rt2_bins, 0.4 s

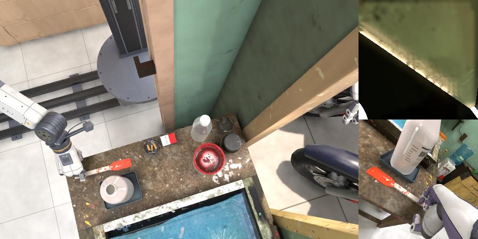R 538 -292 15, 0 0 -100, 100 -4 0, 15, tips 17 26 106, 17 68 107, 6 44 74, -10 40 66, -21 39 59. L 624 427 409, 0 0 -100, -100 0 0, 96, tips 15 12 123, 21 -106 124, 4 -106 125, -13 -107 122, -28 -104 102. Camera 716 -7 1092, -21 8 -97, 30 95 1

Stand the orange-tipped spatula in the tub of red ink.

0 150 118 127 128 128 128 215 128 128 128 128 128 128 128 128 128 128 128 128 128 128 128 128 128 128 128 128 128 0 128 128 128 128 128 128 128 128 128 128 128 128 128 128 128
